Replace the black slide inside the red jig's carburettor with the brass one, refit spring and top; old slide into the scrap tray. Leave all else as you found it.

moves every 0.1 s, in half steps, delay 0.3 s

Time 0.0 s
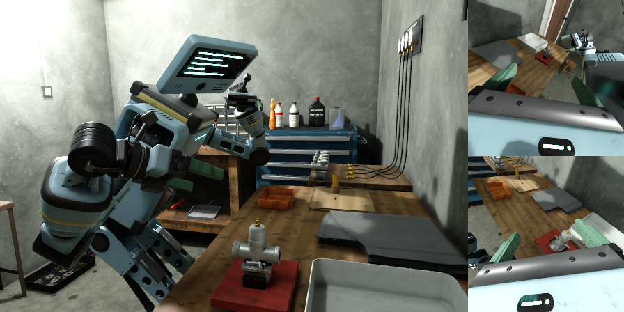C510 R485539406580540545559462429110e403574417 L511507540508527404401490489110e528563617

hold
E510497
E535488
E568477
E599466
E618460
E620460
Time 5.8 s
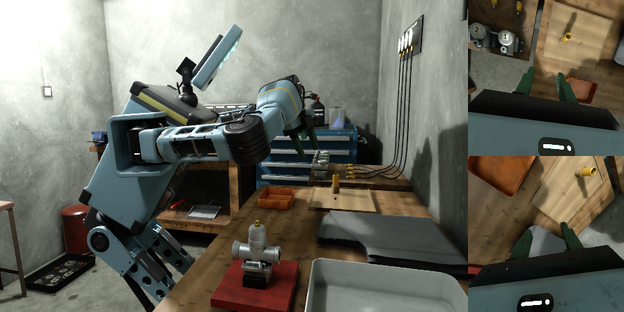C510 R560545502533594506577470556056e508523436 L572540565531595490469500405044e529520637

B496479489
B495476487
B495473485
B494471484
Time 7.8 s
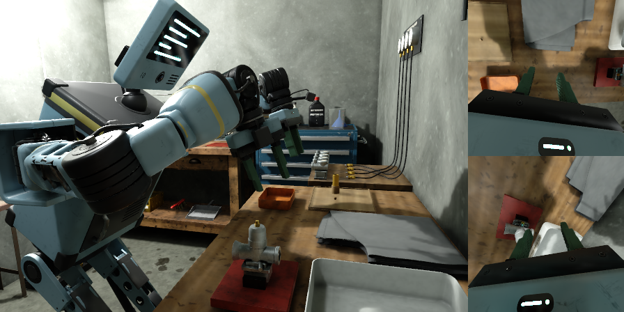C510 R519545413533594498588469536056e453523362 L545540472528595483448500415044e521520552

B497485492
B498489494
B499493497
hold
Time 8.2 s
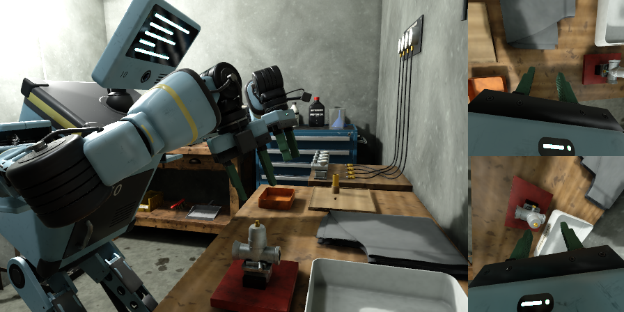C510 R511545400533594497589469533056e443523351 L539540458527595482445500417044e518520539

hold
hold
hold
hold
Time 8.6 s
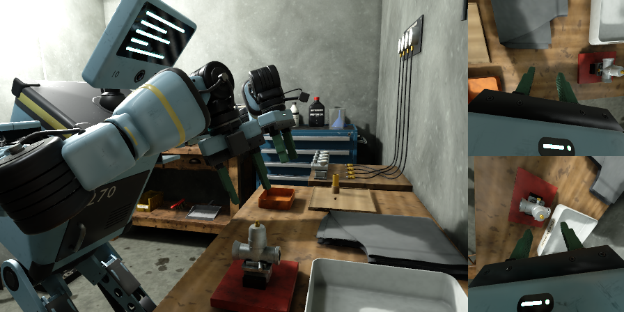C510 R508545396533594497590469532056e440523348 L537540454527595482444500417044e516520535

R500508500501500506500
R502516502501500512500e508490508
R505528503501500522500e514482515
R507536503503500530500e522488524
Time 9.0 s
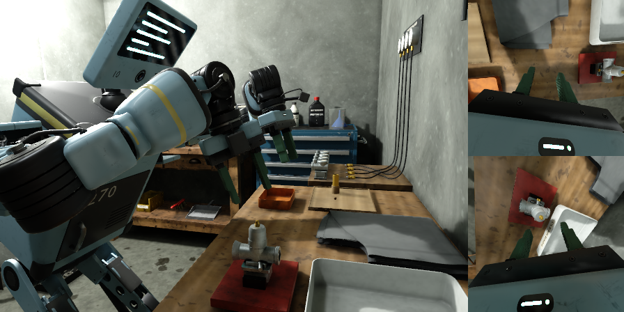C510 R508545396533594497590469532056e440523348 L537540454527595482444500417044e517520535

R507544503503500532500e527496529
R505552503503500530500e522500524
R504554501503500522500e516508517
R502556502501500514500e510520510
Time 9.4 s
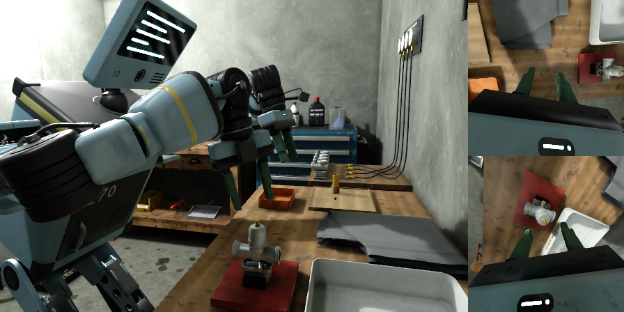C510 R509550397518598498593483531056e443521351 L537540454527594482444500417044e516519535

R502552500501500506500
R500548500500500502500
R500532500
R500516500
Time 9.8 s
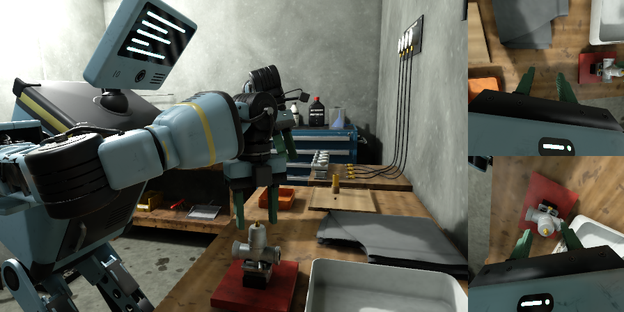C510 R510562397501600500595499531056e447523355 L537540454527594482444500417044e516519535

R500506500
hold
hold
R500500500500500500468
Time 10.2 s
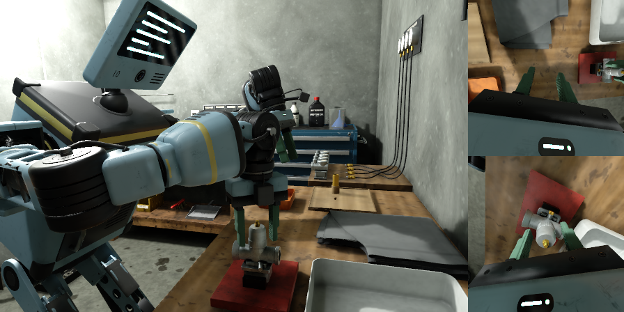C510 R510569397500600500595500531056e447527355 L537540454527595482444500417044e516520535

hold
hold
hold
hold
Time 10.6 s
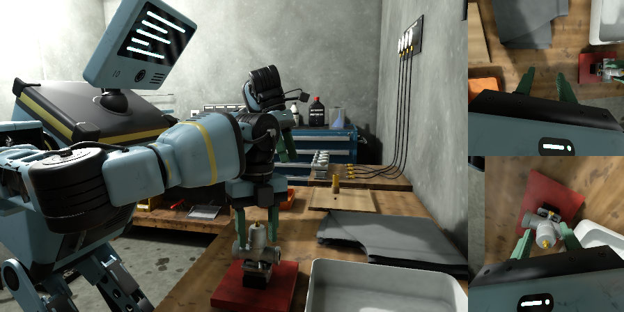C510 R510569397500600500595500531047e447527355 L537540454527595482444500417044e516520535

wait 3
R500500500500454500500
R500498500500408500500
R502498500500388500500e500496500
R502498502500388500500
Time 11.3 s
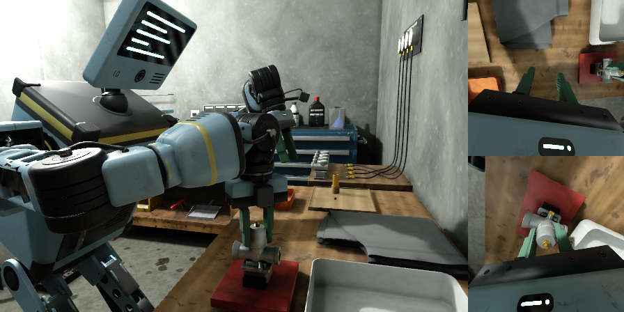C510 R510569397500600500594500535034e447527355 L537540454527595482444500417044e516520535

R502498502500388500500
R502498502500388502500e502496502
R503498503500388502500
R503498503500390500500
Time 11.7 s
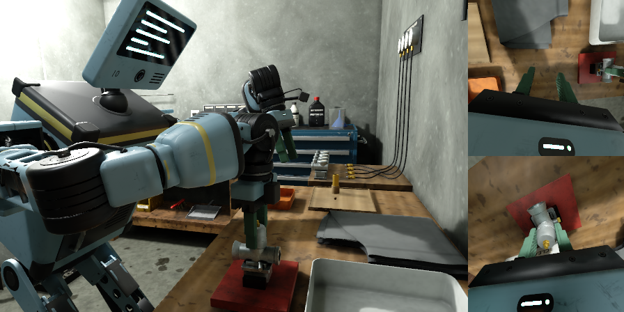C510 R509569397500600500539500592034e446527355 L537540454527594482444500417044e516519535

R503498505500388500500e500496502
R503498505500388500500
R503498505502388500500
R501498506502388500500
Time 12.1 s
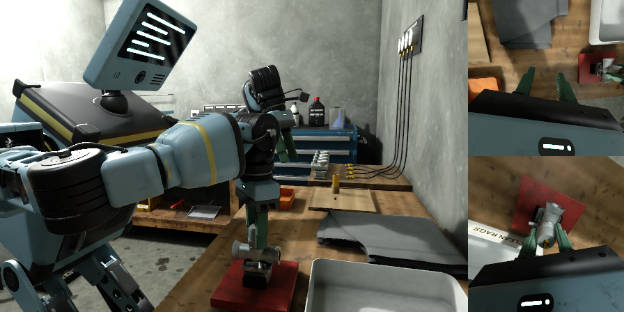C510 R509569396499600500459500591034e447527355 L537540454527595482444500417044e517520535

R501498506500388500500e500496500
R501498506500388502500
R499500506500388502500
R499500506500388502500e503498503
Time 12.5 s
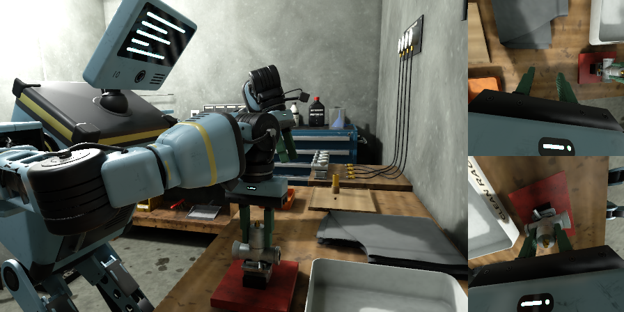C510 R510569396500600500405500531034e447527355 L537540454527595482444500417044e517520535

R499500506500388502500
R499500506500388502500
R499500506500388502500
R497500507501388504500e503494503
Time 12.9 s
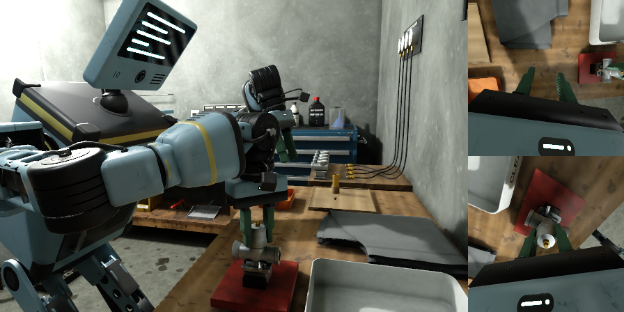C510 R510569396501600499413500451034e447527355 L537540454527594482444500417044e517520535

R497500505498388502500
R497500505498396502500
R497500505498434502500
hold
